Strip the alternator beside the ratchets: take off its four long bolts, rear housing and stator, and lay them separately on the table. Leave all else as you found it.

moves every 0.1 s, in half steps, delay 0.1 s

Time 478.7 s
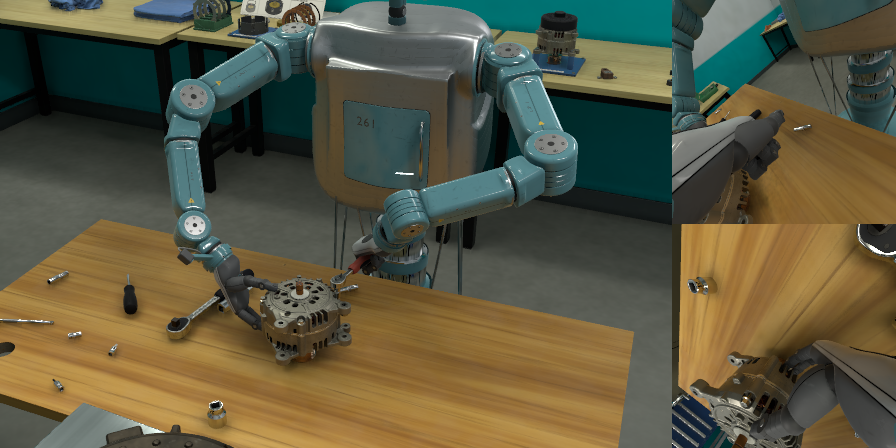C529 R470712559587500451499600499080t520499625i522594625m503594625e425642640 L518710578514599508583492444000t554400578i524457556m505460553e597645573

L418508527501418498500
L422508513501424498500
L425512501498430499500
hold
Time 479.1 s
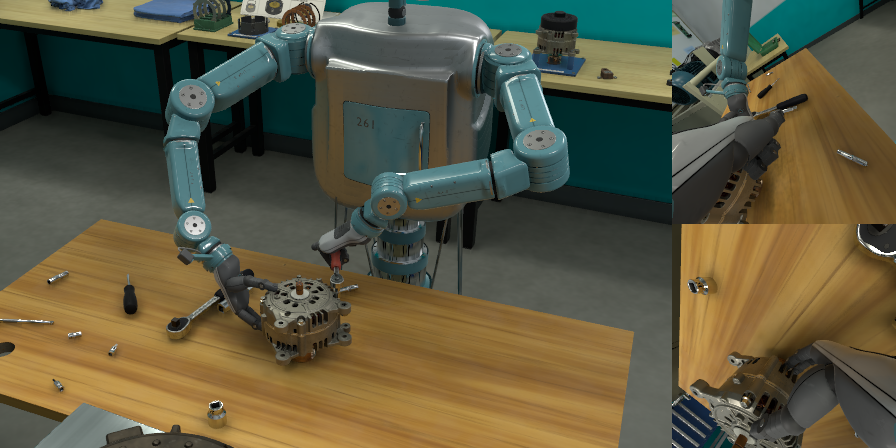C529 R470712559587500451499600499080t520499625i522594625m503594625e424642640 L501710584507599514600492500000t554400578i524457556m505460553e592643572

L519510497501516498500
L563508496503556497500
L581506486503574497500
L581506475503580497500e533526508
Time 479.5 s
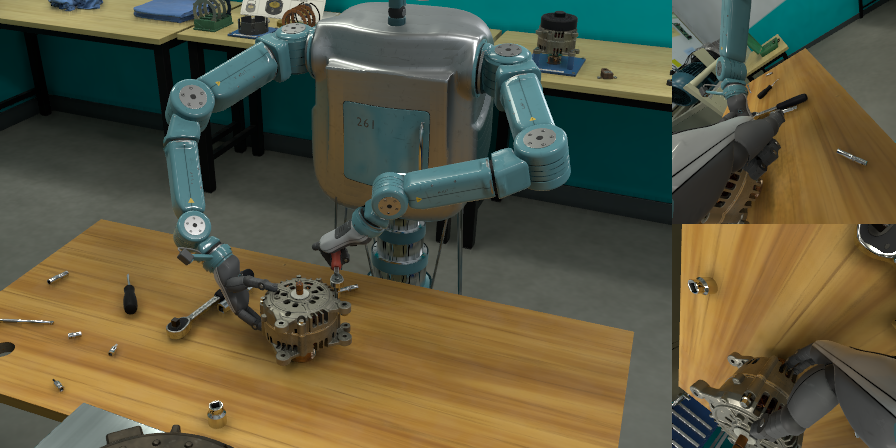C529 R470712559587500451499600499080t520499625i522594625m503594625e424642640 L505710584509599512599493487000t554400578i524457556m505460553e593642571

L586506460505590498500e516532509
L587506443505598498500
L578504423505604498500
L564502412506604496500
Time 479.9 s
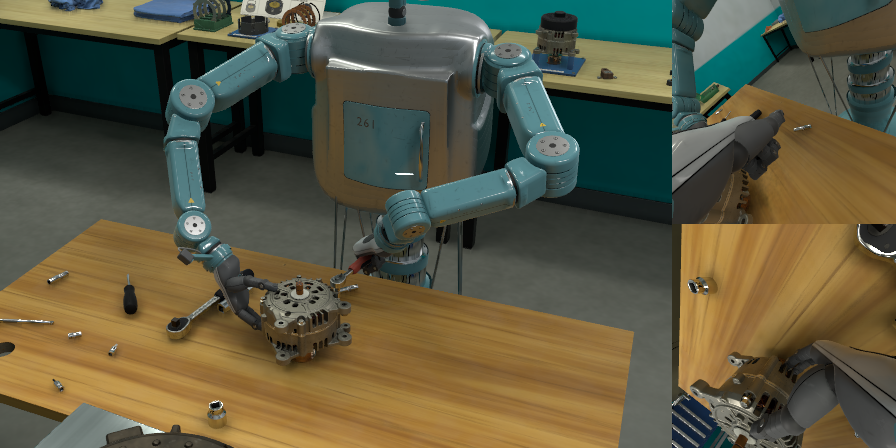C529 R470712559587500451499600499080t520499625i522594625m503594625e425642640 L523710574515599505571493430000t554400578i524457556m505460553e597646573

L546502413506594496500
L527502426504576495500
L507502475502526496500
L491500529500472496500e526498496
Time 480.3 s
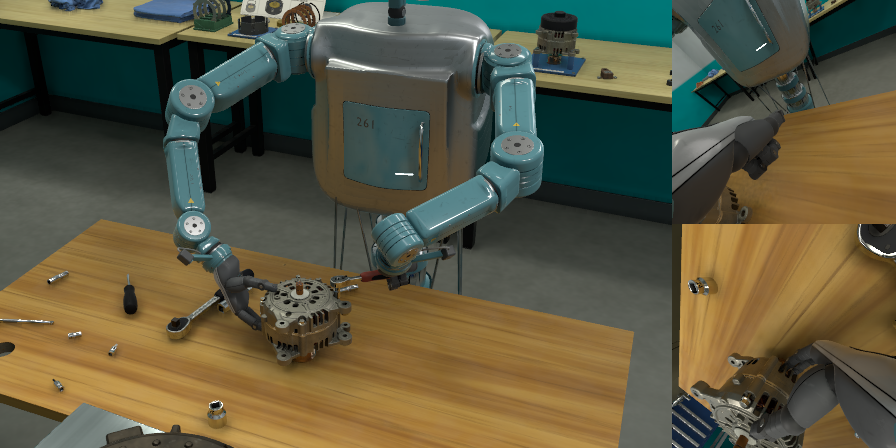C529 R470712559587500451499600499080t520499625i522594625m503594625e425642640 L531710559516599498520495402000t554400578i524457556m505460553e582646573

L474502567499432497500e568502495
L452502582499410497500e574506501
L435504581499400497500e558506502
L421506570499398497500e530500501
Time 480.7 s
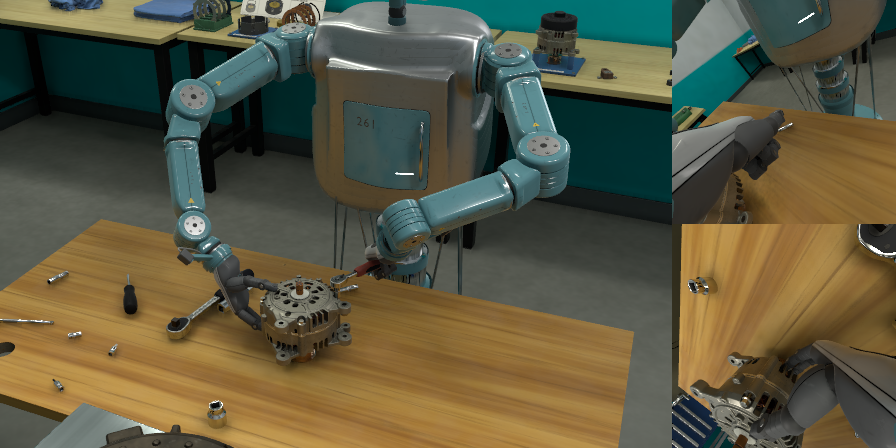C529 R470712559587500451499600499080t520499625i522594625m503594625e425642640 L524710573516599504565493425000t554400578i524457556m505460553e593646573

L413504551501404498500e503496499
L415506534500412500500e479492497
L417508518500420500500e460492495
L423508505500428500500
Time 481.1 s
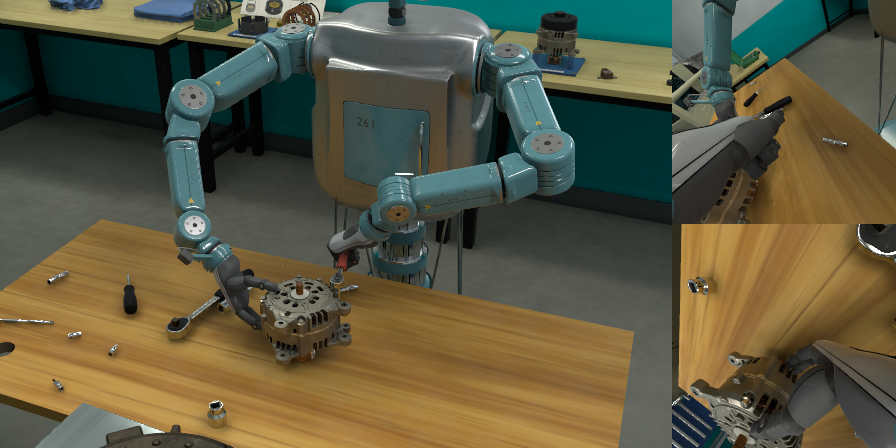C529 R470712559587500451499600499080t520499625i521594625m503594625e424642640 L507710583510599512598492483000t554400578i524457556m505460553e596645572

L444506497501448498500
L499508497501498498500
L550506496503546499500
L577506489503572499500
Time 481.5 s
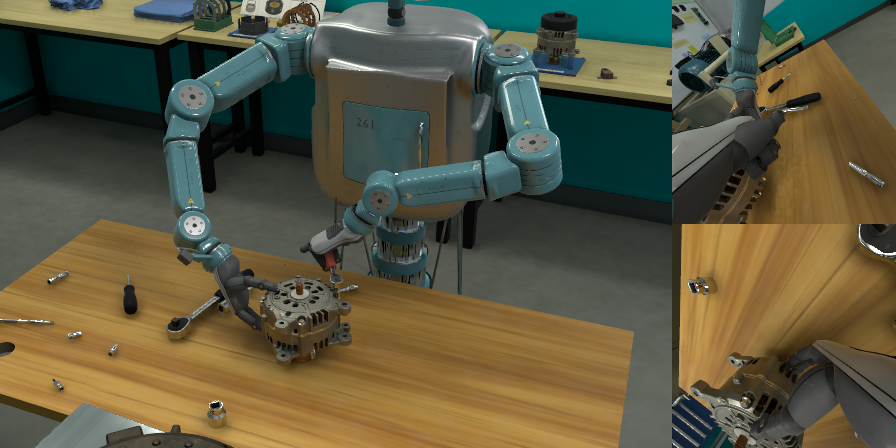C529 R470712559587500451499600499080t520499625i521594625m503594625e424642640 L500710584507599514600493503000t554400578i524457556m505460553e590644572

L582504478503580497500
L587502462505590498500
L588502445505598498500
L580502429505602498500
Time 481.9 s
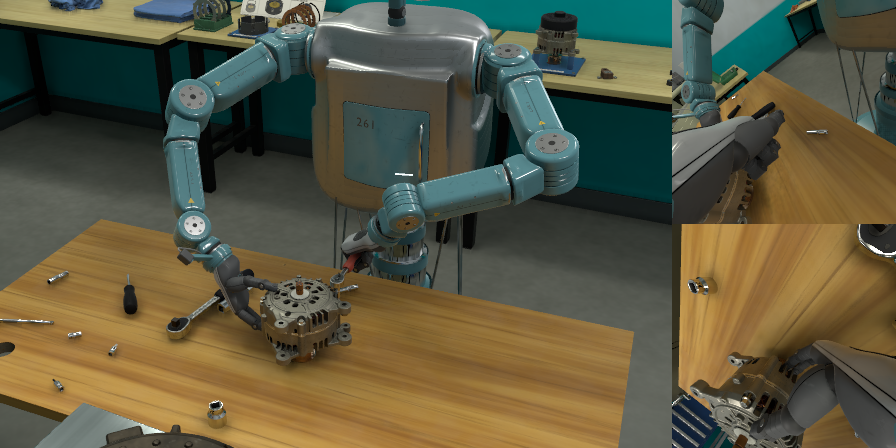C529 R470712559587500451499600499080t520499625i521594625m503594625e424642640 L518710579514599508584493447000t554400578i524457556m505460553e597645572

L567502414505604498500e427494496
L548500412506596496500e404486499
L530500419506582496500e395486505
L515500447503554497500e419492505
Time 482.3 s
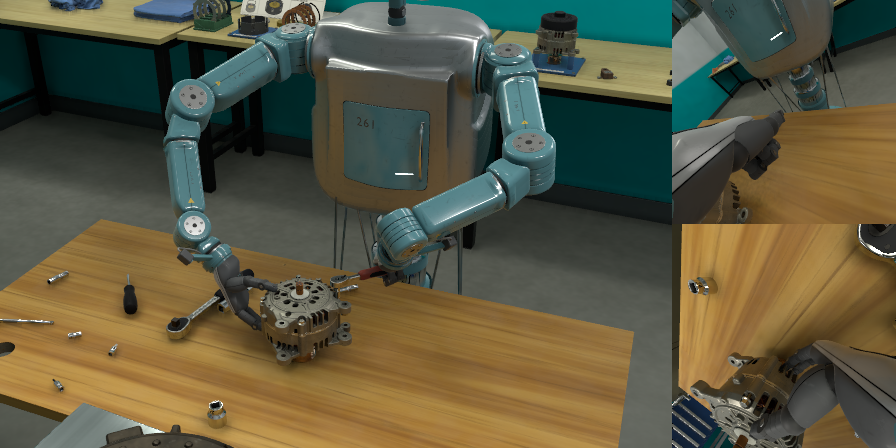C529 R470712559587500451499600499080t520499625i521594625m503594625e425642640 L530710562516599500531494405000t554400578i524457556m505460553e587644572

L505500474502526496500
hold
L501500498
hold
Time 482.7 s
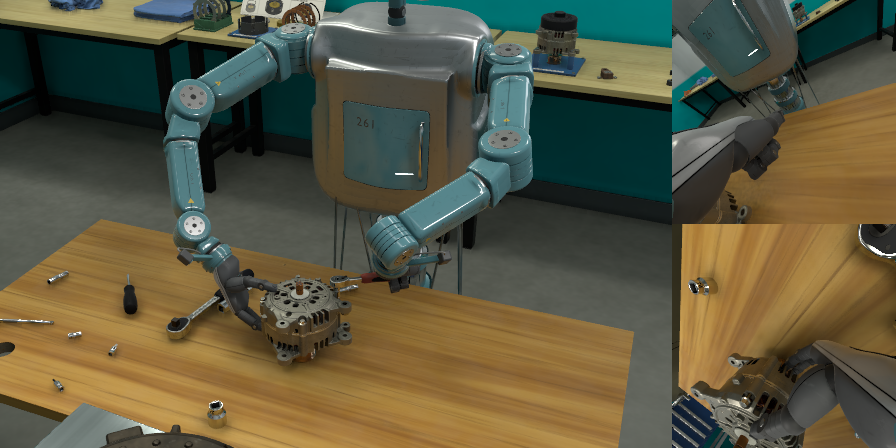C529 R470712559587500451499600499080t520499625i522594625m503594625e425642640 L531710557517599497513495401000t554400578i524457556m505460553e577643573

L500500509501492498500
L494500532501468498500
L483502558501442498500
L465504578498418499500e583504496
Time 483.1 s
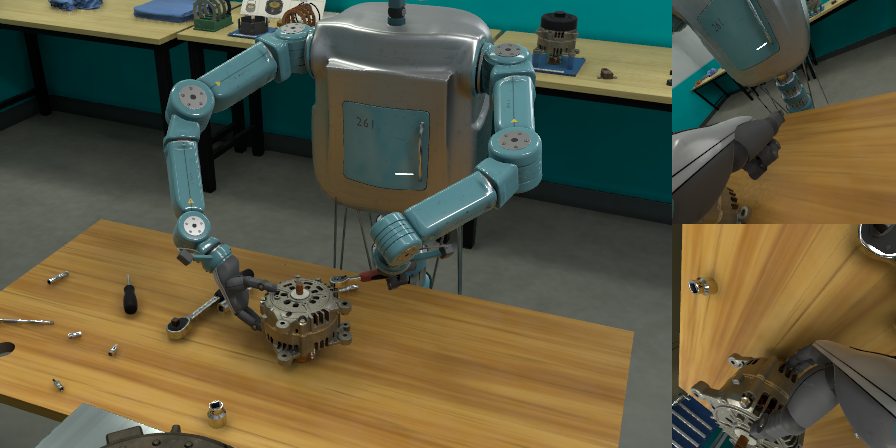C529 R470712559587500451499600499080t520499625i522594625m503594625e425642640 L531710561517598499528494404000t554400578i524457556m505460553e581643572

L446502585498404499500e573498498
L430502578500400500500e548494500
L419502562500402500500
L417502544500410500500
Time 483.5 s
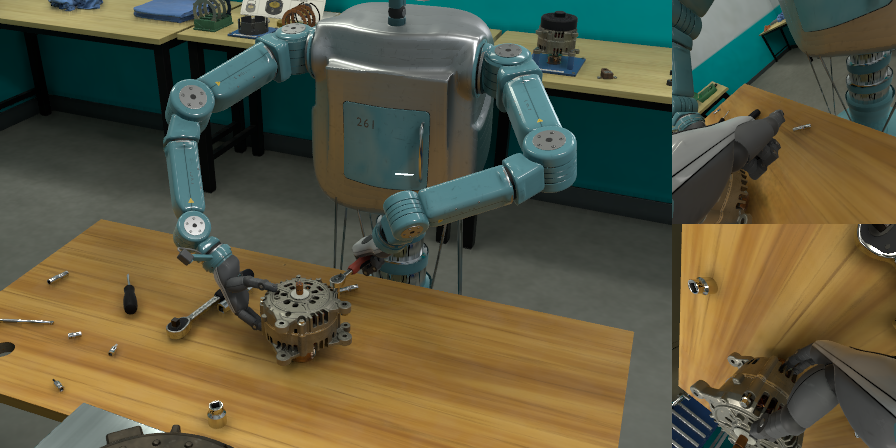C529 R470712559587500451499600499080t520499625i522594625m503594625e424642640 L518710578515599507582492444000t554400578i524457556m505460553e596643572

L420504527500420500500
L424502514502426501500
L426502504502430501500
L452502498502456501500
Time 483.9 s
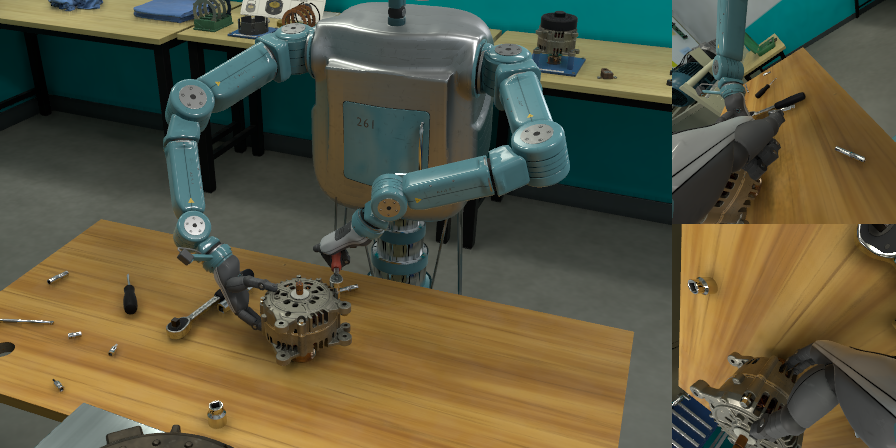C529 R470712559587500451499600499080t520499625i522594625m503594625e424642640 L502711584508599513600492498000t554400578i524457556m505460553e592640571

L510502498502508501500
L557500495503552499500
L576498488504570500500
Rm501481498 L578498478506576501500e541530507
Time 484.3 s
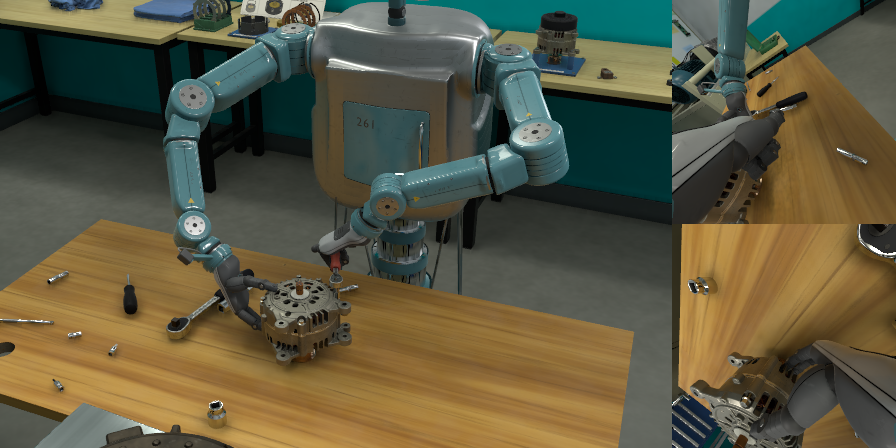C529 R470712559587500451499600499080t520499625i522594625m503594625e424642640 L505711584510599512599492488000t554400578i524457556m505460553e591639571

L584500463507586499500e526536510
L586500446507596499500e498524505
L579500430507602499500e465510500
L566500416507604499500e431502497
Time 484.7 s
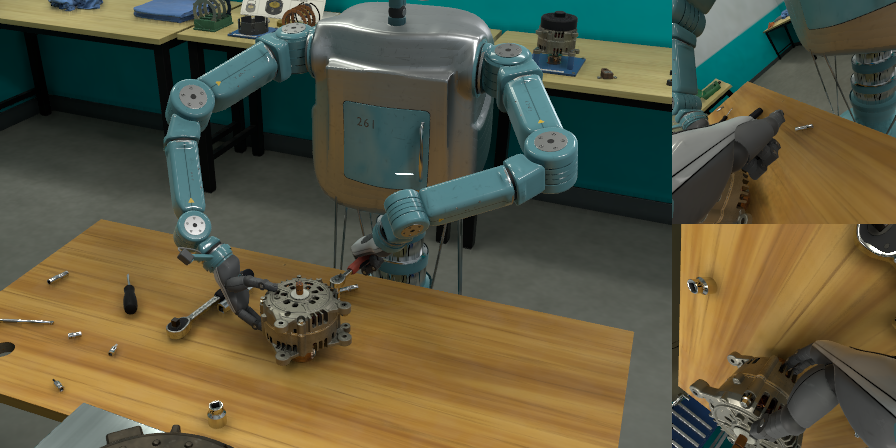C529 R470712559587500451499600499080t520499625i522594625m503594625e425642640 L522710575515599506573492432000t554400578i524457556m505460553e597644572

L549502415507594499500e410498501
L528502423505580498500e400496508
L512500464503538497500e444498503
L495500520502482496500e515500496
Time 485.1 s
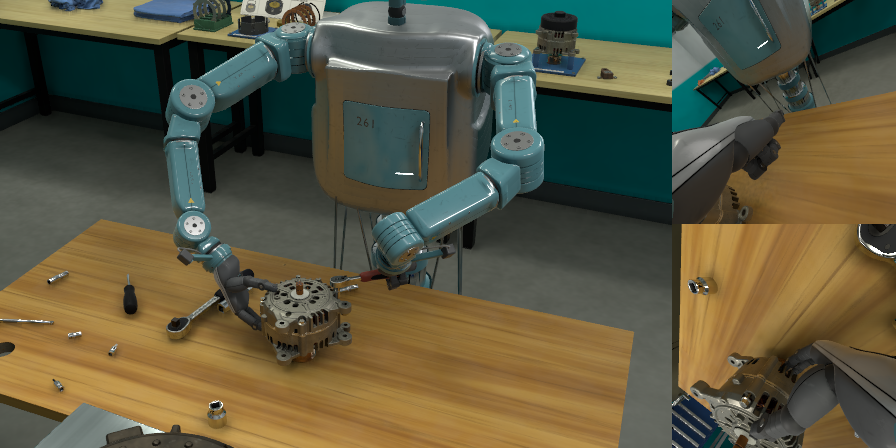C529 R470712559587500451499600499080t520499625i522594625m503594625e425642640 L531710559516599498521495402000t554400578i524457556m505460553e582644572

L478500563500438496500
L459502582499412497500
L434504584500400500500
R500502504500500500500t500557489i497464497 L511500466501534498500
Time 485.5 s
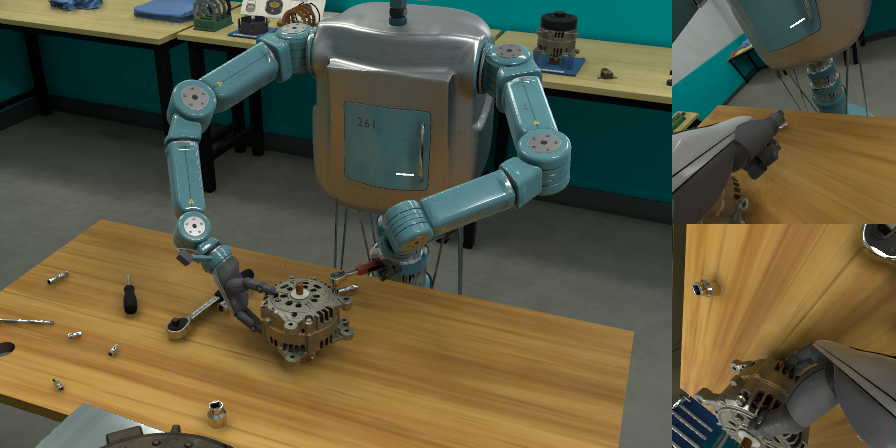C529 R470712557587501450498600498080t526500625i524595625m504595625e425642640 L527710572515599503561493421000t554400578i524458555m505459553e593644572

Rt493554490i496462497m500480499 L535500426
R499502506503500497500t494554490
R497502501m502480498 L506500492
hold
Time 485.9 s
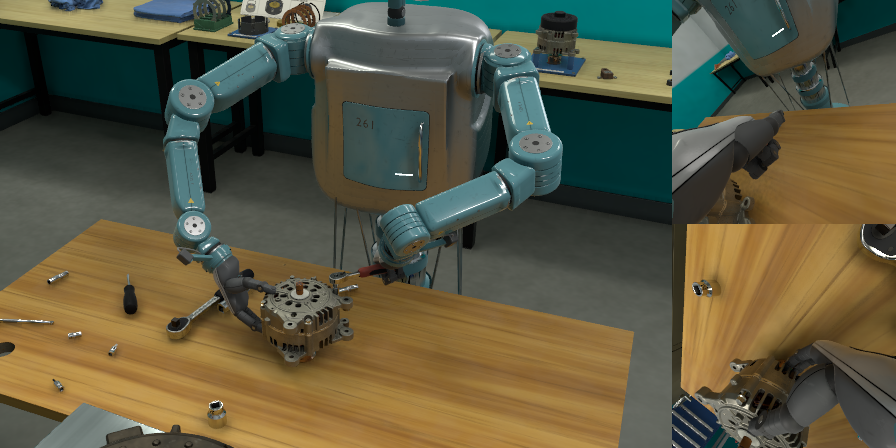C529 R470712558587501450498600498080t524500625i521595625m503595625e425642640 L530710565515599499540492409000t554400578i524458556m505459554e590644572

hold
Rt499554490
hold
hold
hold
Rm501480498
Rt500554490
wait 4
Rt501554490
Rm501480498
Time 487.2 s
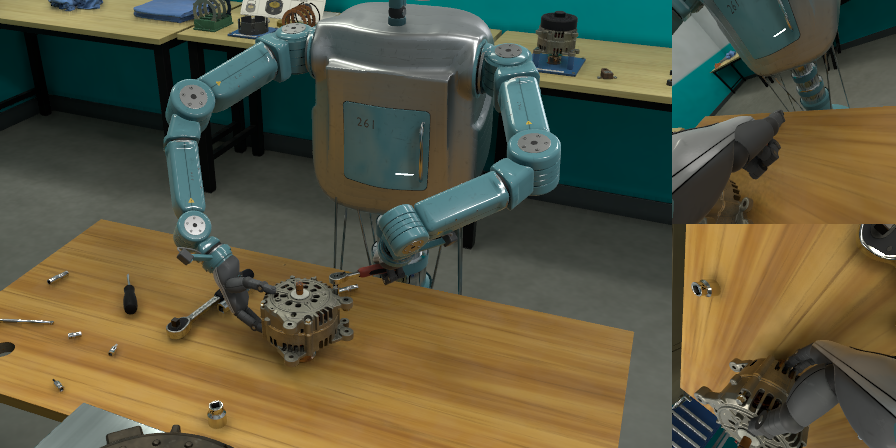C529 R470712558587501450499600498080t524500625i522595625m503595625e425642640 L530710565517599499541492409000t554400578i524458556m505459554e589644572

Rt501554489 L498500504503504499500
L498502510504510500500e487498499
L499502506505516502500e485498500
L502502495502520505500
Rt501554489 L502500490499518506500
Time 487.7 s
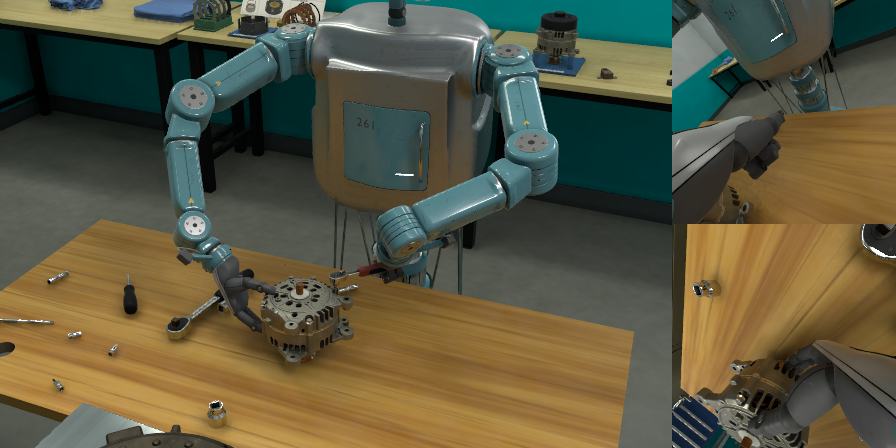C529 R470712557587501450498600498080t525500625i522595625m503595625e425642640 L529710566516599500536495407000t555400578i524457556m505459553e587644572

L500500491497514507500
L497500497496506509500
Ri498462496 L496502505495498511500
L497498503496500509500
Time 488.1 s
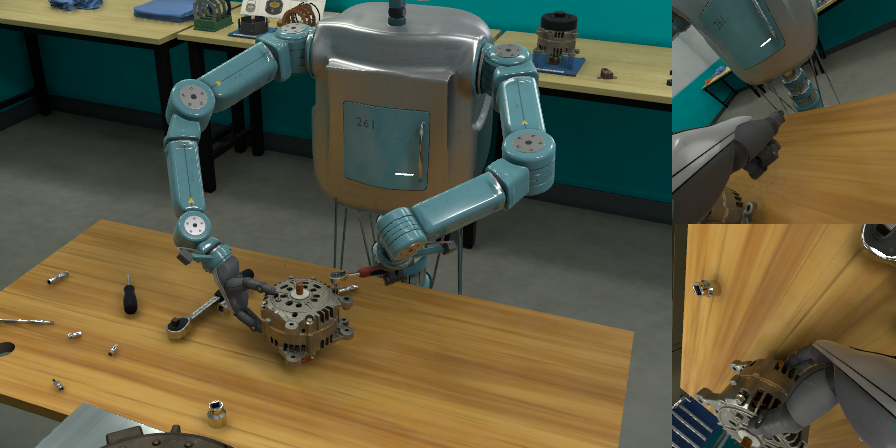C529 R470712557587501450498600498080t525500625i522595625m503595625e425642640 L529710564510599498529495404000t554400578i524457556m505459553e587644572

Rt501554489 L497498497496508509500
L498498495496508509500
Rm500480498 L496496500496502509500
L496494505497498507500
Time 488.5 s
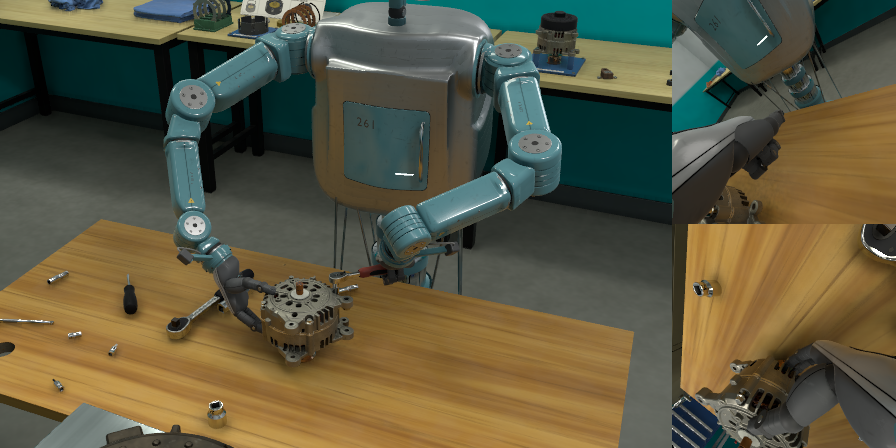C529 R470712557587501450498600498080t525500625i522595625m503595625e425642640 L528710563504600496528495404000t554400578i524457556m505459554e589644572

Rt502554489 L497494501497502507500
hold
hold
hold
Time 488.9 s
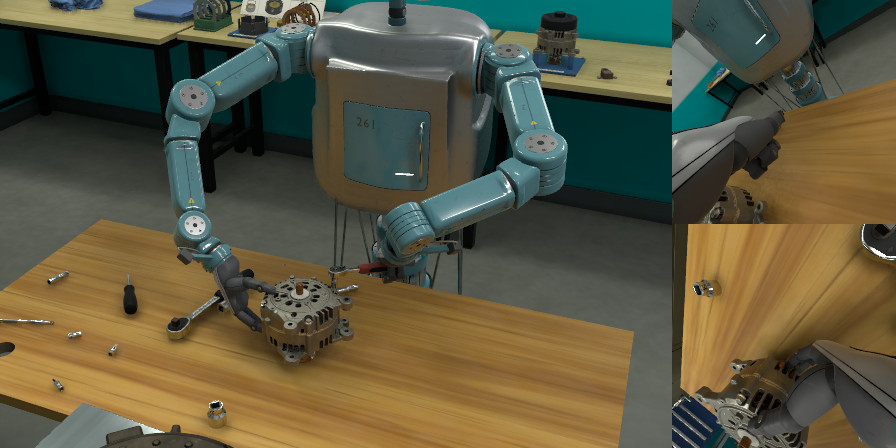C529 R470712558587501450498600498080t525500625i521595625m502595625e425642640 L528709563501600494528494404000t554400578i524457556m505459554e591644572

L500496500
L500490500
L499482497499502502500
L500468496500502500500
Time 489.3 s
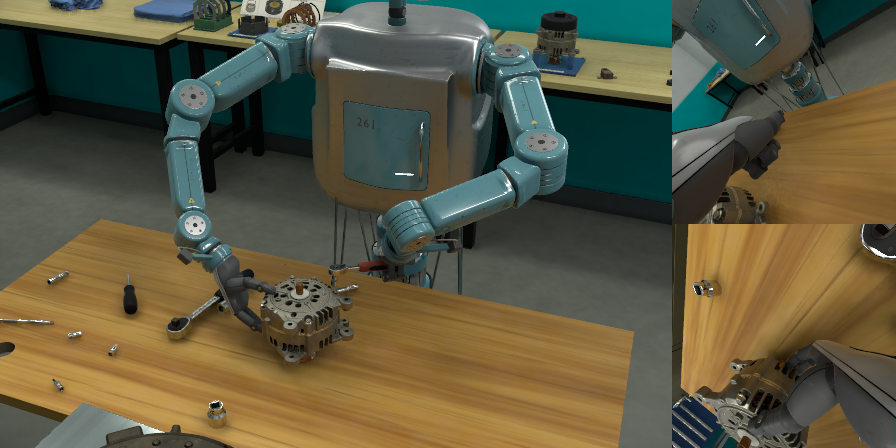C529 R470712558587501450498600498080t525500625i521595625m502595625e425642640 L528708563500600494527494404000t554400578i524457556m505459554e592644572

L502456496502502496500
L502454501502500495500
L501462503502500495500e495476496
L502478501
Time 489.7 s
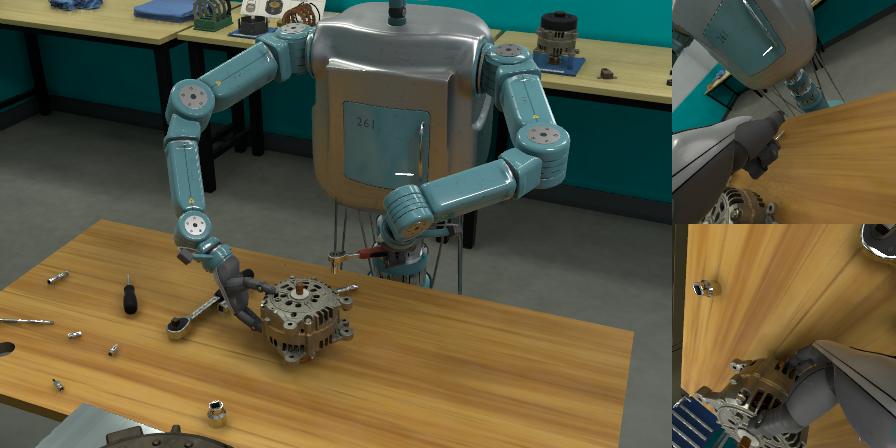C529 R470712558587501450498600498080t525500625i521595625m502595625e425642640 L528700563503600495526494404000t554400578i524457556m505459554e592641571

L500492500501500498500
hold
hold
hold
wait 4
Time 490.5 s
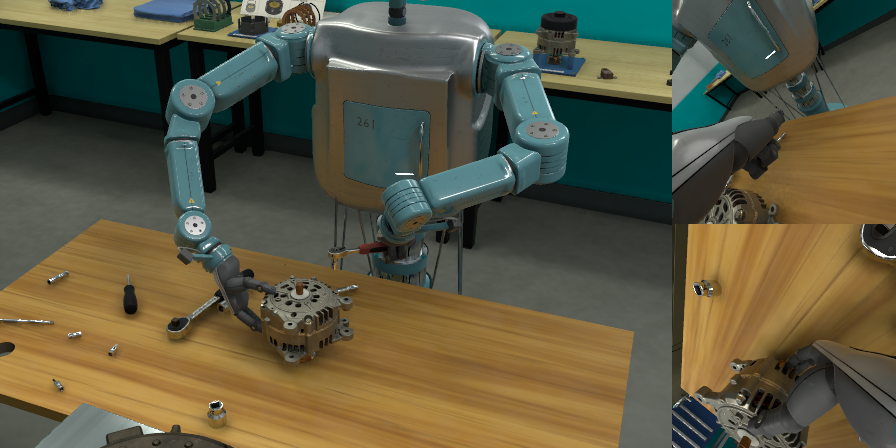C529 R470712558587501450498600498080t525500625i521595625m502595625e425642640 L528698563504600495526494404000t554400578i524457556m505459554e591638571

Rt503554489
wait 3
Rt502549492i499465498m501482498 L497500503501496503500
Rt501523500i500484501m500492500 L496502505500492504500
Rt500499500i500501500m500501500 L492506507501486507500
L488506512505478509500
Rt500499500i499502500m500502500 L485508515506472511500
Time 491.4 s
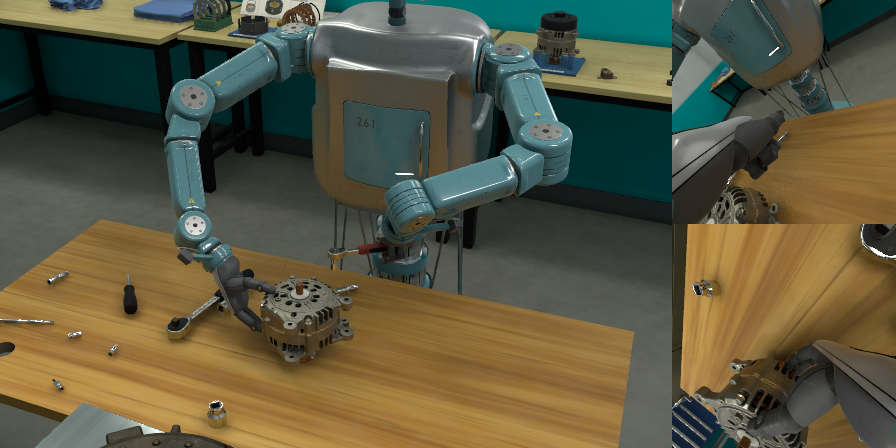C529 R470712558587501450498600498082t525498625i522596625m502596625e425642640 L527699564502600496532496405000t554400578i524457556m505459554e593639571

Rt501500500i500502500m500502500 L483508519507468514500
R497500501t501498500i500504500m500504500 L481510518506466516500
R492500503t496492499i500509499m501509500 L481512518506466516500
R478500510500498500500t492491498i500507499 L483512519506468516500e538514508
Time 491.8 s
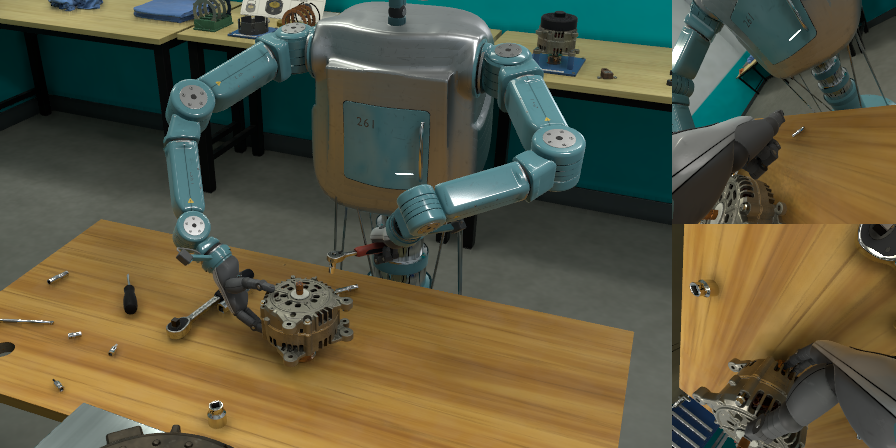C529 R470712558587501450499600499088t525496624i521599625m502598625e425642640 L523701567494600500552503415000t554400578i524457556m505459554e600643572

R467500516500496500500t492494499m502505500 L483512519504468515500
R450500524500494500500 L484510517505470513500
R439498529500492500500t497500500 L486506516506474511500
R437500529500492500500 L491506511503482508500
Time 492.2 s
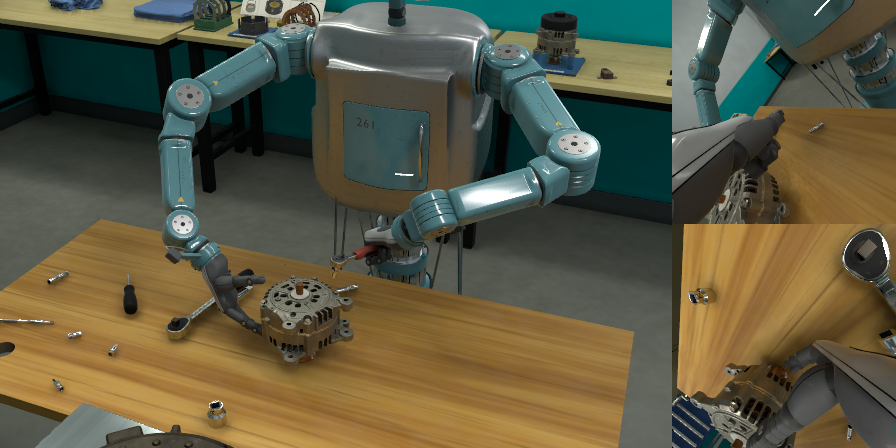C529 R463712561588501453499600499096t517487623i521605625m504606626e422642643 L519703571484599501570512430000t554400578i524457556m505459554e607646574

R443500525500492500500 L492506507501488507500
R459500519
R473498512 L500500500
R489500506500498500500
